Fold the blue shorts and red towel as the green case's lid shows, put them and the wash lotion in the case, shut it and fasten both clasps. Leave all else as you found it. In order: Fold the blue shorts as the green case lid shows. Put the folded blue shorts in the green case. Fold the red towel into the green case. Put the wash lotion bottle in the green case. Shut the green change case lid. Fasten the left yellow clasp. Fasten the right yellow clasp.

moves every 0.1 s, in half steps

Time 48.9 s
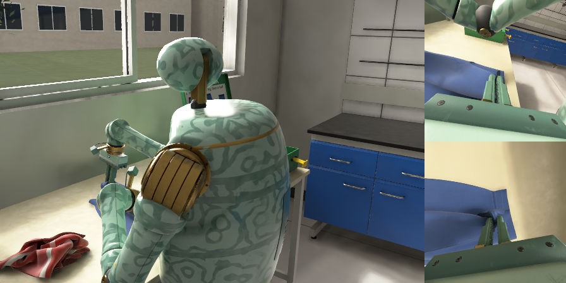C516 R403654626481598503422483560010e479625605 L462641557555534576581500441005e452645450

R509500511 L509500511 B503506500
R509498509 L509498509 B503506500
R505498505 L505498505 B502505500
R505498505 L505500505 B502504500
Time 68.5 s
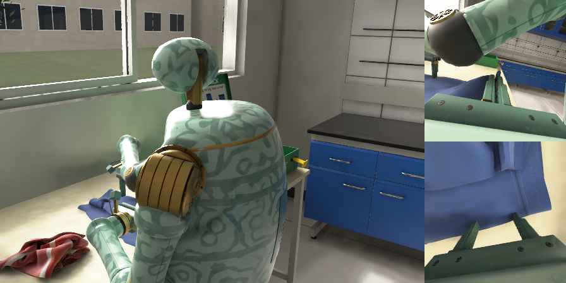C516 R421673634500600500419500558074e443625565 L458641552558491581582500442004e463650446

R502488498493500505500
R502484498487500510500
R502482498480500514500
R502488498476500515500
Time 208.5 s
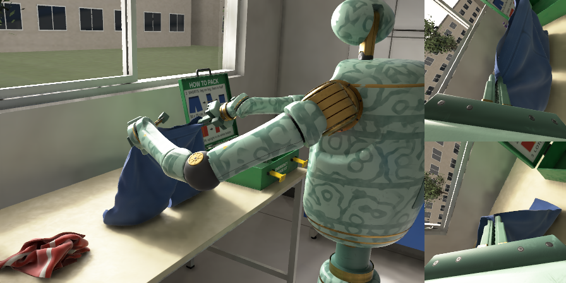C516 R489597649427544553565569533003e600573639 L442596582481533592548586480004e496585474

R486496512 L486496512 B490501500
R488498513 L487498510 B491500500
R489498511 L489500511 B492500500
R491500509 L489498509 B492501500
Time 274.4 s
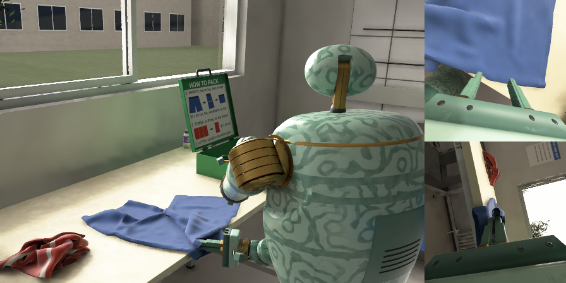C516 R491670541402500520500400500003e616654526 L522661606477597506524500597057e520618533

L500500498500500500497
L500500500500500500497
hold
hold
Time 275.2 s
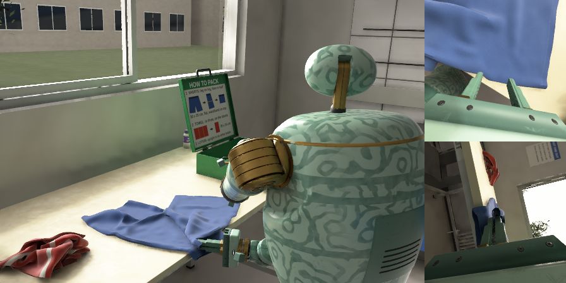C516 R491670541402500520500400500003e616654526 L522664606477597506523500597054e520618532

L504532500
L506528501
L504520500
L502510500
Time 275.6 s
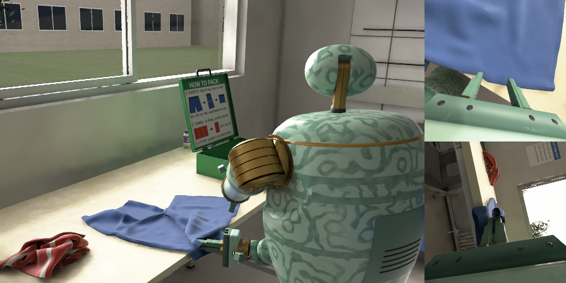C516 R491670541402500520500400500003e616654526 L523669606476597506524500597054e520618532

hold
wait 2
L500504500
L500508500
L500508498
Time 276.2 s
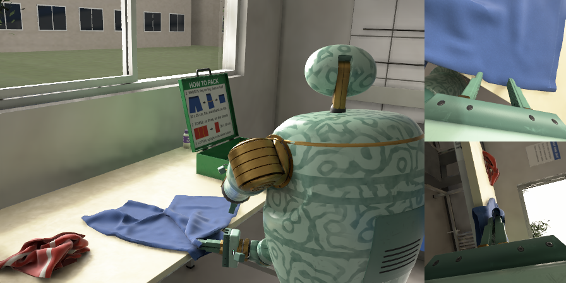C516 R491670541402500520500400500003e616654526 L523671606476597506524500597054e520618532

L500506498
L500508500
L500508500
L502508500
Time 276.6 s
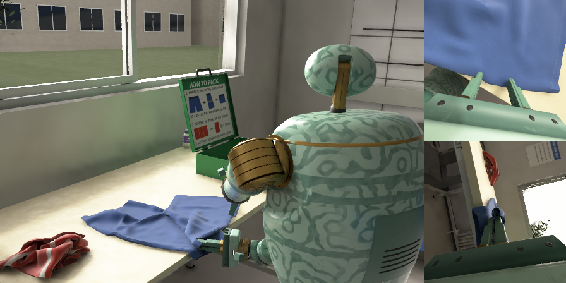C516 R491670541402500520500400500003e616654526 L523672606476597506524500597054e520619532

L502508500
L500508500
L500508500502500498500
L500508498
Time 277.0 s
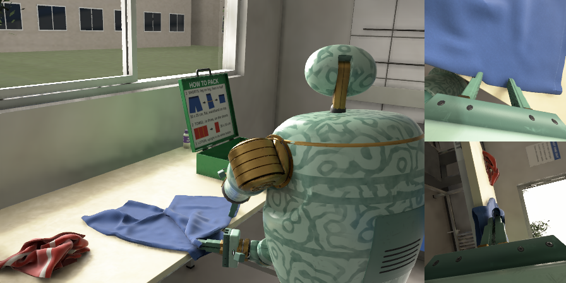C516 R491670541402500520500400500003e616654526 L523674606477597506524500597054e520619532

L500508498
L500508500
L500498500
hold
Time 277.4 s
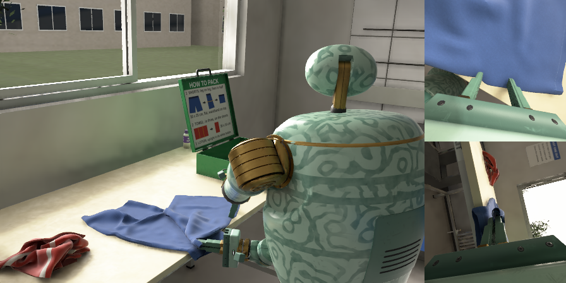C516 R491670541402500520500400500003e616654526 L523675606477597506524499597054e521619532

L500500500
hold
hold
hold
hold
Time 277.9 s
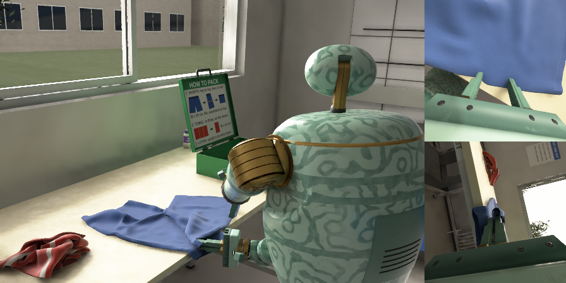C516 R491670541402500520500400500003e616654526 L523675606477597507524499597054e520619532

L500502498
L500504498
L500506500
L500508500500500500495
L500506498
hold
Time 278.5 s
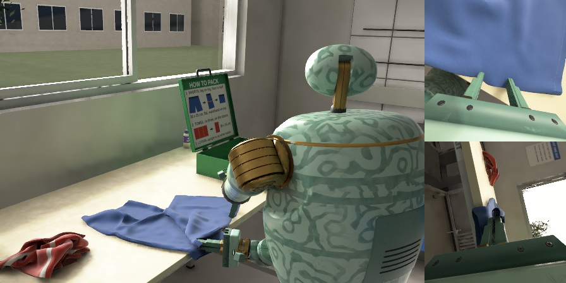C516 R491670541402500520500400500003e616654526 L523675606477597507524499597049e521619532

hold
L500506500500500500495
hold
L500506500500498500494
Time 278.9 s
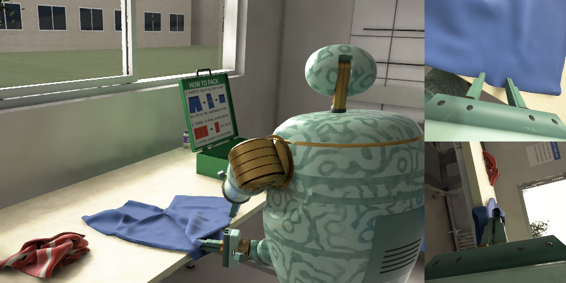C516 R491670541402500520500400500003e616654526 L523675606476597506524500597044e521619532

hold
L500504498500500500495
hold
L500506498500500500495
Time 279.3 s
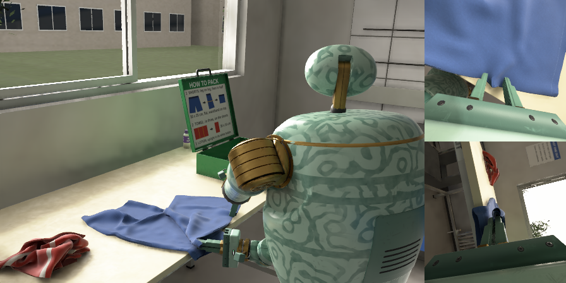C516 R491670541402500520500400500003e616654526 L523675606476597506524499597034e521619532

hold
L500506500500500500494
hold
L498506498500500500495
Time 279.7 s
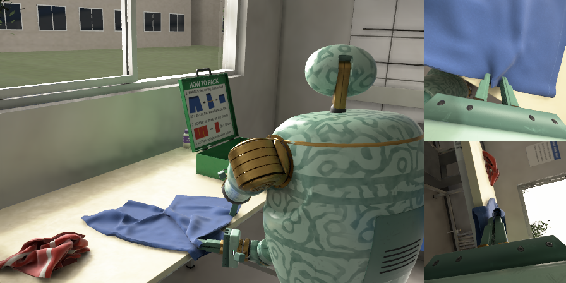C516 R491670541402500520500400500003e616654526 L523675606476597507524499597024e521619532

hold
L500506498498500498494
hold
L500506498500500500495
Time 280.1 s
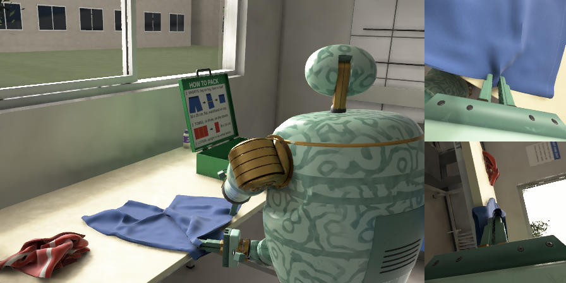C516 R491670541402500520500400500003e616654526 L523675606477597506524499597014e521619532

hold
L498506498500500500496
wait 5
L500504500
hold
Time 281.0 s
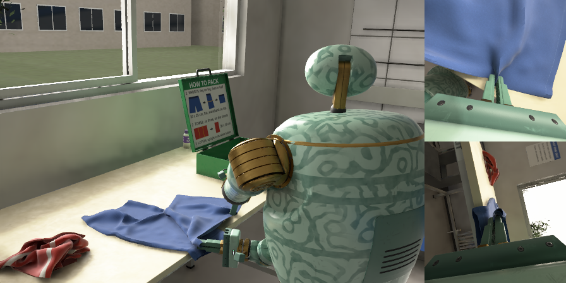C516 R491670541402500520500400500003e616654526 L523675606477597507524499597006e521619532

L500506500
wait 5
L500504498
hold
L498506500500500500490
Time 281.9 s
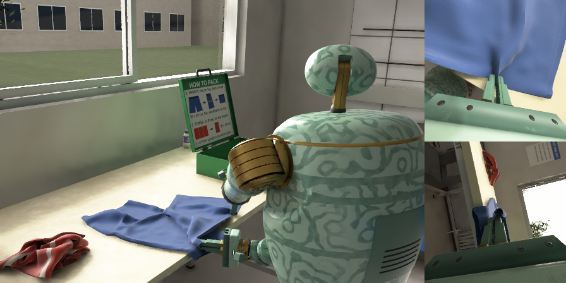C516 R491670541402500520500400500003e616654526 L523675606476597507524499597006e521619532

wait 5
L500504500
hold
L500506500
hold
hold
L500500500
Le487492504
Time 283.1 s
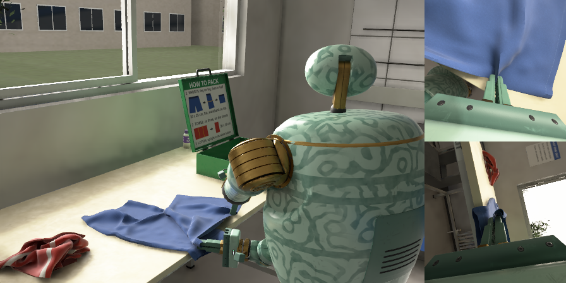C516 R491670541402500520500400500003e616654526 L523675606476597507524499597004e521619532

Le477484507
Le473480509
Le472478511
Le472478511
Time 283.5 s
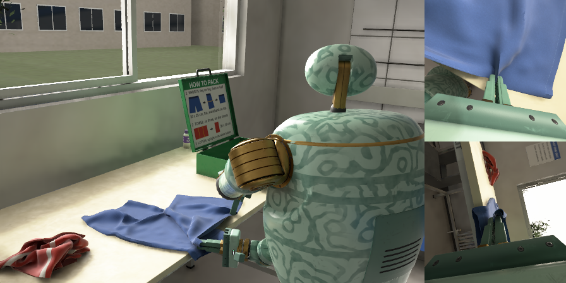C516 R491670541402500520500400500003e616654526 L523675606476597507524499597004e516615533

Le476476511
L500498498e479478507
L499490496e478488501
L495474495502500498500
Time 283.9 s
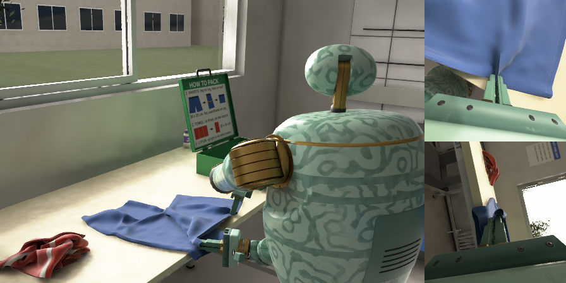C516 R491670541402500520500400500003e616654526 L523674606476597507524499597004e511611535

L493458495504502500500
L491446495506502501500
L493444493506502501500
L489444493506502501500
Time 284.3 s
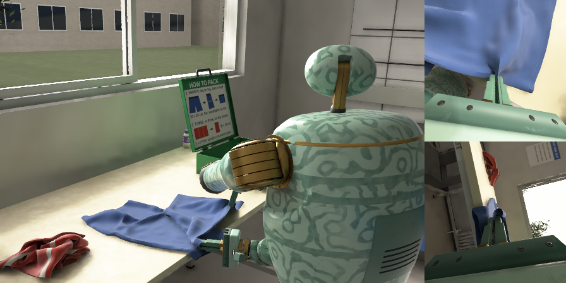C516 R491670541402500520500400500003e616655526 L521664605476597511526495597004e503611533

L483446490506502501500
L481446490504502500500
L479448487504502500500
L479450487506502501500
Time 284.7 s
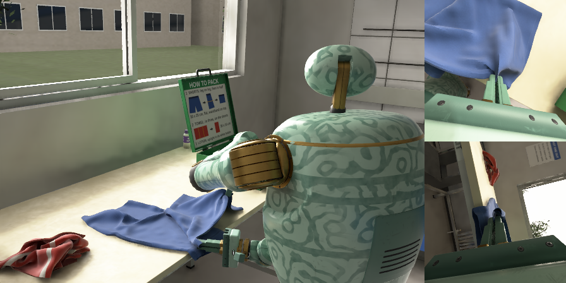C516 R491670541402500520500400500003e616655526 L517653602476596516527491596004e495609531

L476450485506500501500e459474491
L472450484504500500500
L470454482504502500500
L470458482506502501500
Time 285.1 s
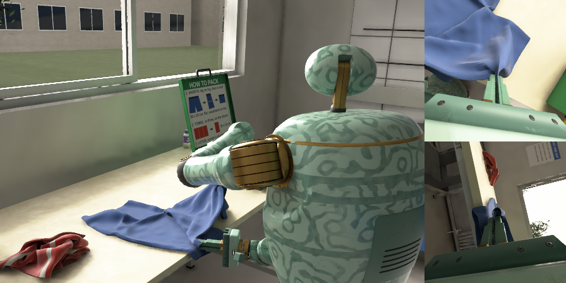C516 R491670541402500520500400500003e616654526 L512643599476595520529487595004e487604529

L468456482506500501500
L466458482506500501500
L462462479504500500500
L461466477504502500500
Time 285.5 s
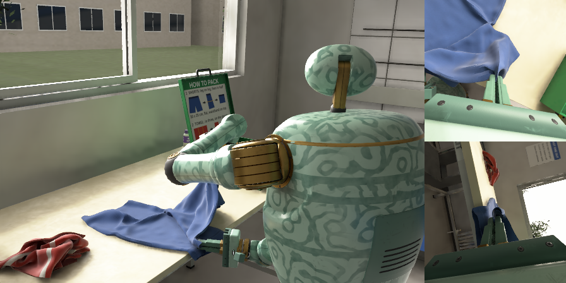C516 R491670541402500519500400500003e616654526 L504634595476594525529483594004e478601524

L460466479506502499500
L461468477506502499500
L459472477506500501500
L457476475506500501500
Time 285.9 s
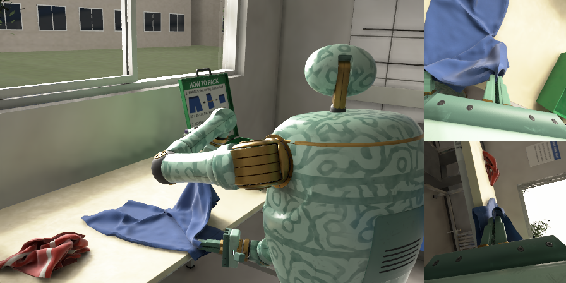C516 R491670541402500519500400500003e616654526 L496627590477593529530478593004e470599518

L457478475506500501500e470502466
L455478474506502501500
L455480474e474506465
L453482474506500501500e478512463
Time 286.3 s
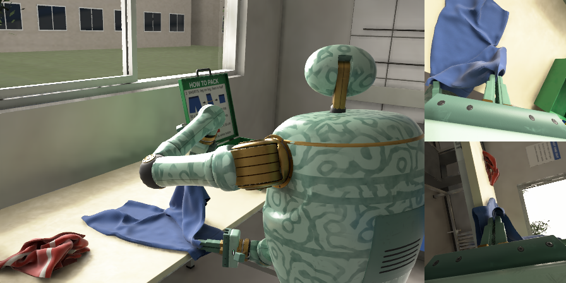C516 R491670541402500519500400500003e616654526 L486623585477591533531475592004e463599510

L453490474506500501500
L451492472506502501500
L451492472506502501500
L453494474506500501500
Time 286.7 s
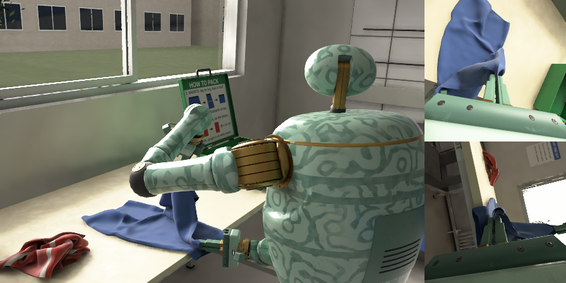C516 R491670541402500519500400500003e616654526 L476621579477590538532471590004e458602500

L453498474506500501500
L453502474506500501500
L453506472506500501500e488518452
L453506472506500503500e490518450
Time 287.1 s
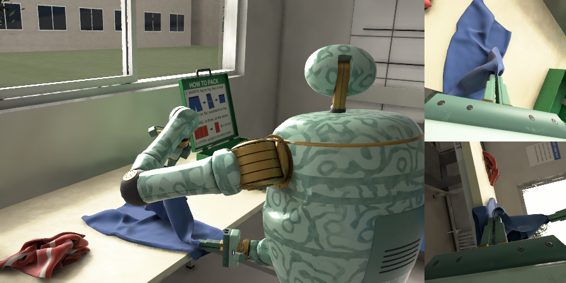C516 R491670541402500519500400500003e616654526 L465621573477588541532467589004e455604490

L453508472506500503500e490514450
L453512474506500501500e492512449
L455516474506500501500e494514449
L455516474506500501500
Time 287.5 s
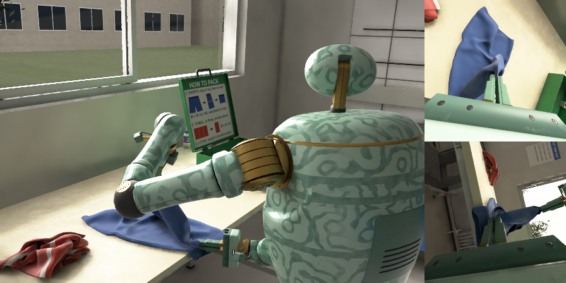C516 R491670541402500519500400500003e616654526 L455624568476586545533463587004e453607479

L455518474506502501500
L457520475508500501500
L459526475508500501500
L461530475506500501500
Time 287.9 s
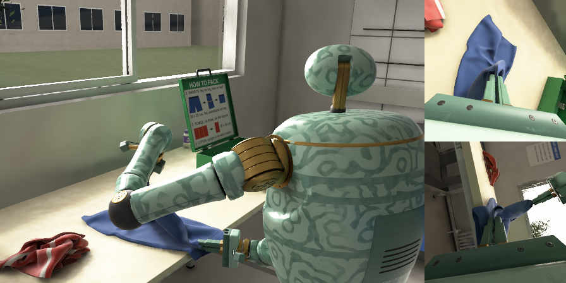C516 R491670541402500519500400500003e616654526 L446629562476584549533459585004e453608468

L461530477506500501500
L462530477506500501500
L462534477506500501500
L464536479506500501500
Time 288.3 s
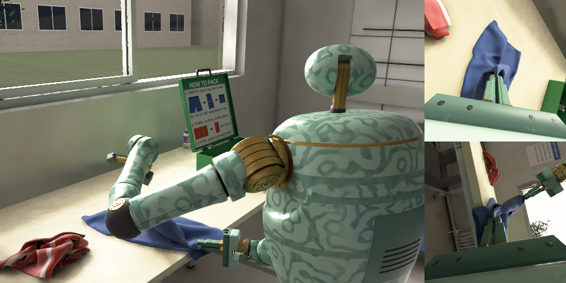C516 R491670541402500519500400500003e616654526 L438636558476582553534456583004e453609459

L468538482506500501500
L470540480506500503500
L470540480506500503500
L472542482506500501500
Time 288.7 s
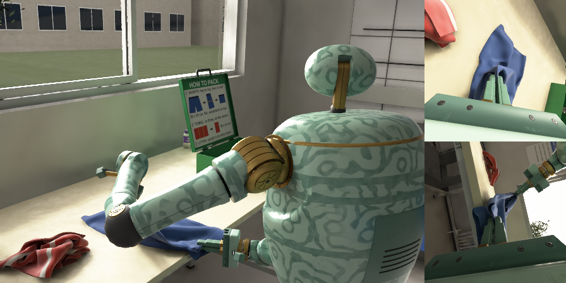C516 R491670541402500519500400500003e616654526 L431645554476579556534453581004e455610452

L474544485506500501500
L478548485506498501500
L479548487508498501500
L481544488e514520488
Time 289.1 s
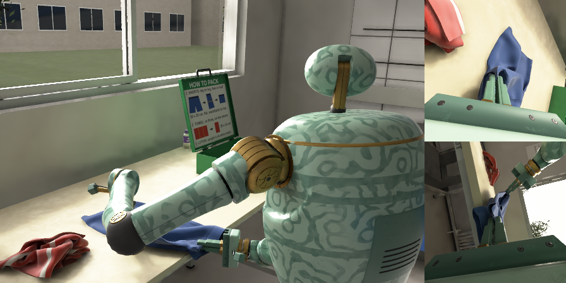C516 R491670541402500519500400500003e616654526 L426655551475577559534450579004e457612448

L485534490504500500500
L491522493
L496508498502500502500
hold
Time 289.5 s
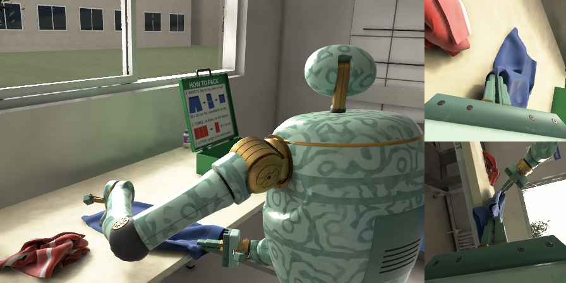C516 R491670541402500519500400500003e616654526 L423660549475575561534448578004e458615447

hold
L502504500
L504510502
L503518504
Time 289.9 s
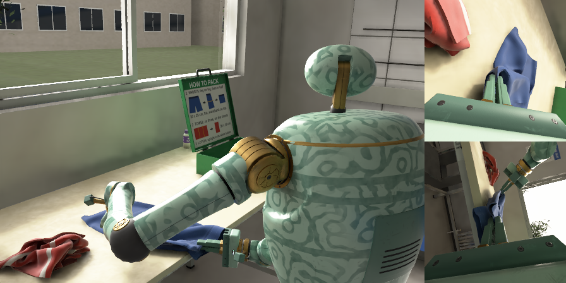C516 R491670541402500519500400500003e616654526 L424661550475575561535448578004e459615447

L503520506
L503518506
L503512504
L502506502
